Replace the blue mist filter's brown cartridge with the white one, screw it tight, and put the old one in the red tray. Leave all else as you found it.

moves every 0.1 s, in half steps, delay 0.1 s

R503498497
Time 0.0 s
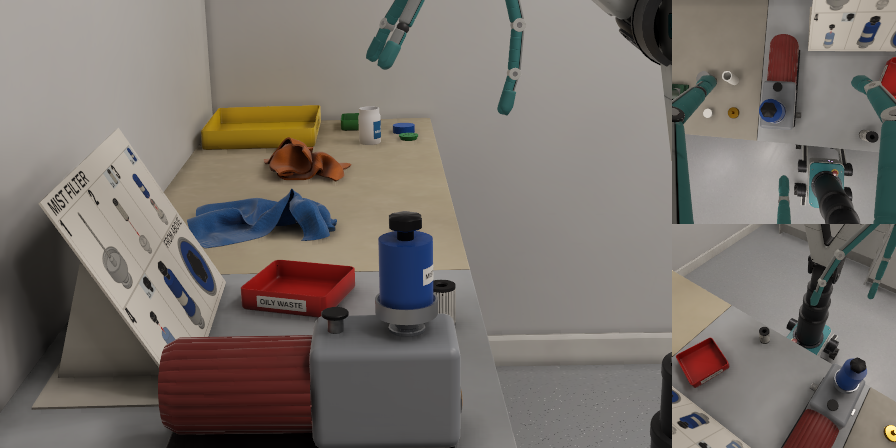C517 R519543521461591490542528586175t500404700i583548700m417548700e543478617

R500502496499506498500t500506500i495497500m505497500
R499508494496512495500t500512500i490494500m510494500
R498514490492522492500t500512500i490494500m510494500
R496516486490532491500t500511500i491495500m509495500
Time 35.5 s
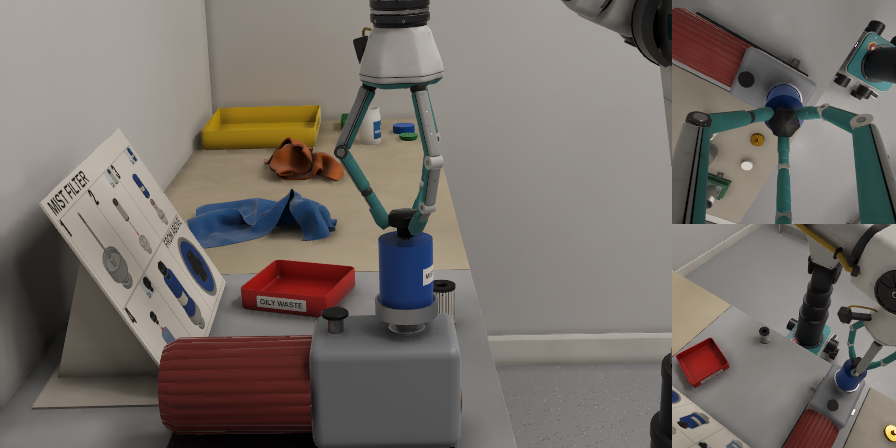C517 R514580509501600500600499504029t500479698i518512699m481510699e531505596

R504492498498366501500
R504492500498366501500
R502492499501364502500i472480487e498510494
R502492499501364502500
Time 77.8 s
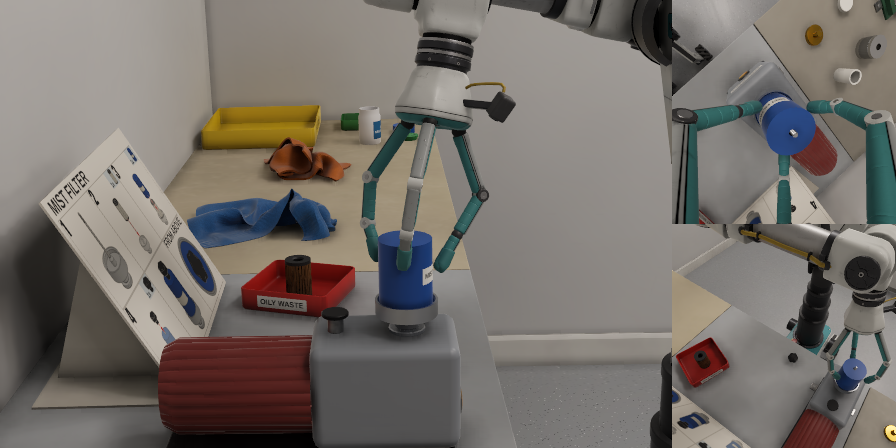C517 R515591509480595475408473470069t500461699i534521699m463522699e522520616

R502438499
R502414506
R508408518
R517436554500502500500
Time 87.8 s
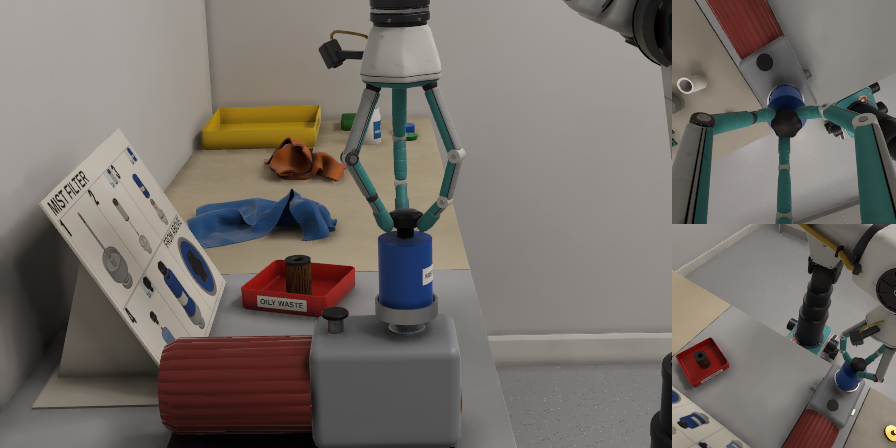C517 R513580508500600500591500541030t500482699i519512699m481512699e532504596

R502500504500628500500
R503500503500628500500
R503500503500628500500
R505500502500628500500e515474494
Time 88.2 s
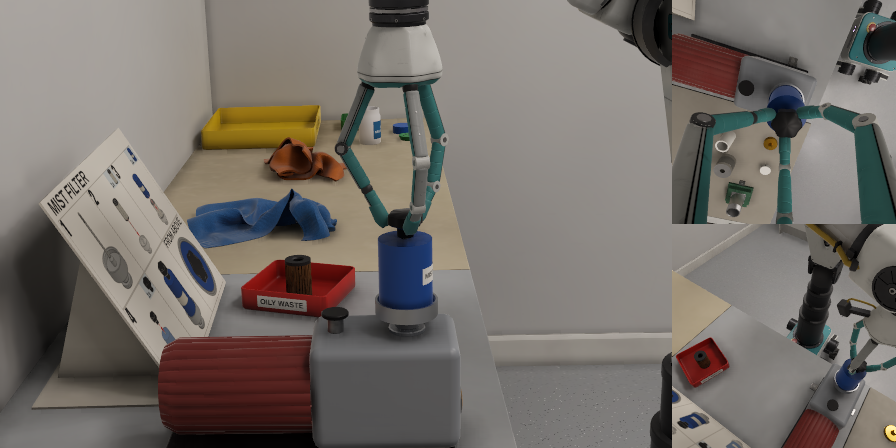C517 R513580509500600500594500465030t500482699i520512699m481512699e534501596

R505500502500628500500
R506500499500628500500
R506500499500628500500
R506500499499620498500
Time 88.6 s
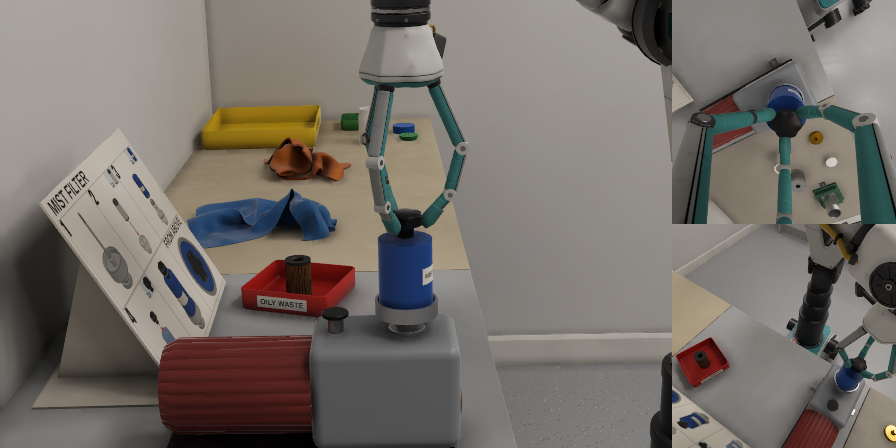C517 R513580509500600500542500409030t500482699i520512699m481512699e537495595

R506500498499584498500
R504500498500542500500
hold
R504500498500502500500
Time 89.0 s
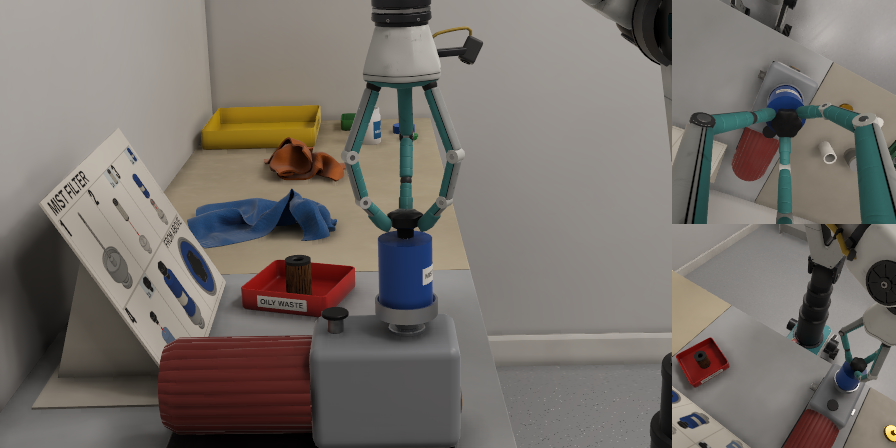C517 R514580510500600500487500401030t500482699i520512699m481512699e539492594

hold
Rt500507498i481494494m517493494
R503500497500496500500t500502499i494498498m506498498
R503500497500492500500t500499500i501500500m499500500
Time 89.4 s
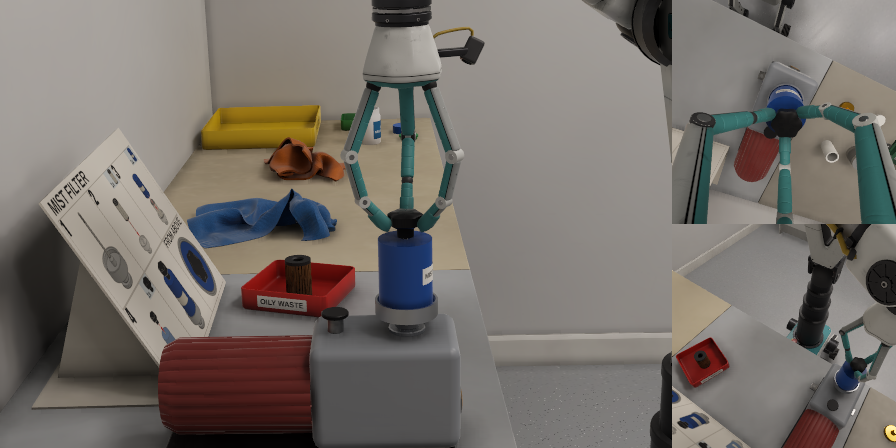C517 R514580510500600500486500401030t500482699i520512699m481512699e539492594

R504500498500484500500t500499500i501500500m499501500
R504498498500470500500t500499500i501501500m499501500
R504498498500436500500t500498500i502501500m499502500
R501498497500402500500t500494500i504502500m497503500
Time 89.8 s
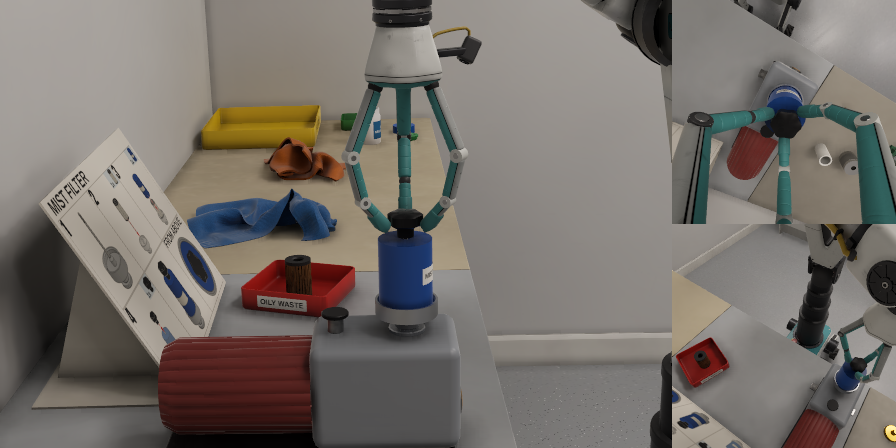C517 R514580509500600500504500400035t500479699i522513699m478513699e538493595

R501498497500378500500t500493500i503501500m497502500
R501498497501370502500i501500501
R501498497501368502500t500498501m500499501
R503498497501368502500
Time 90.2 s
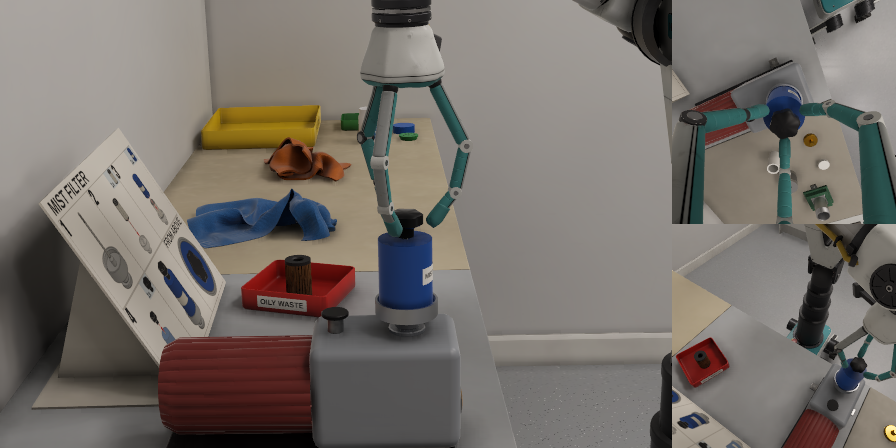C517 R514580509500600500565500424044t500472699i525514699m475515699e535497596

R501496497500368500500m500499500
R502498499500368500500e489520500
R502498499500368500500
R504498498501368502500
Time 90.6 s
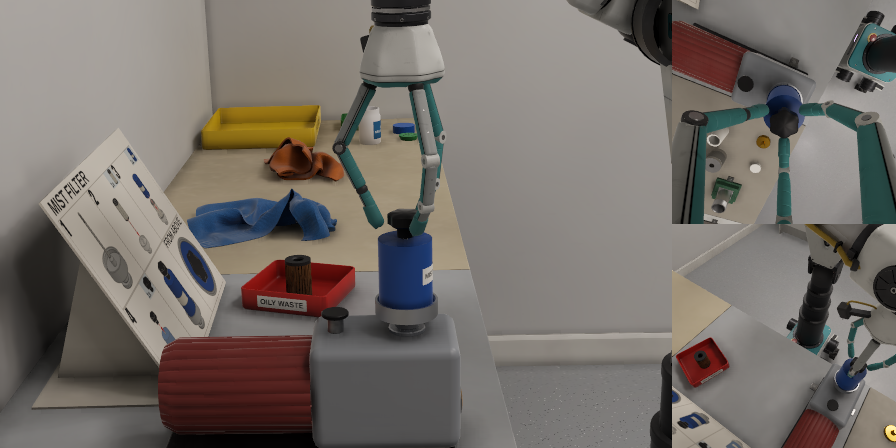C517 R513580509500600500600500494043t500472700i524514700m476514699e533502596

R503498497500368500500
R501496497500368500500
R501498497500368500500
R502498499501368502500
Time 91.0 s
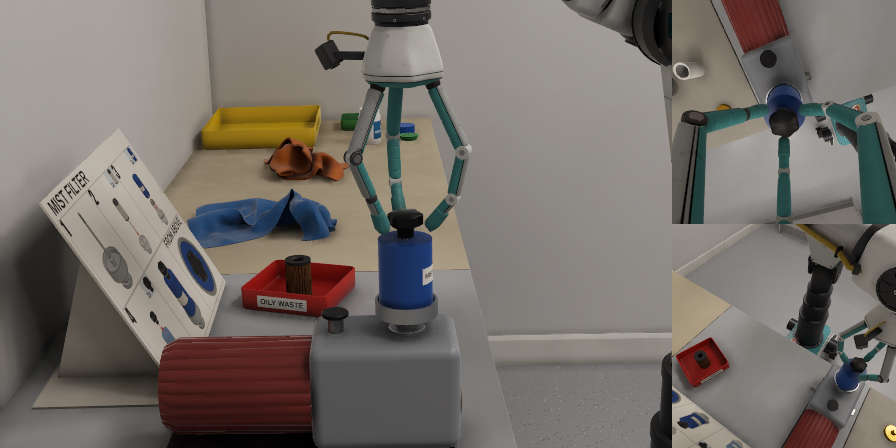C517 R514580509500600500573500568043t500472700i524514700m475514699e531505596

R504498498501366502500
R503498501500366500500
R502498499500368500500
R502500499500368500500
